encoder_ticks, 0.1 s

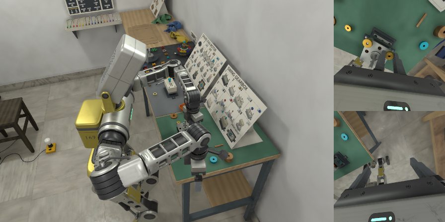R joints -19 128 34 105 -53 89 -147, 380 -309 292, 0 0 -100, 0 -100 0, 110. L joints 92 30 -87 107 -88 93 109, 402 80 135, 1 1 -100, 52 -85 0, 21. Torso joints 387. Base. Camera 309 -805 1055, -3 74 -67, 100 0 -5
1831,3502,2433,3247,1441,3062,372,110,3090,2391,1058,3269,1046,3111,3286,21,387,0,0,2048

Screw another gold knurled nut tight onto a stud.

1831,3503,2433,3247,1441,3062,372,110,3087,2391,1056,3270,1042,3108,3285,0,387,0,0,2048
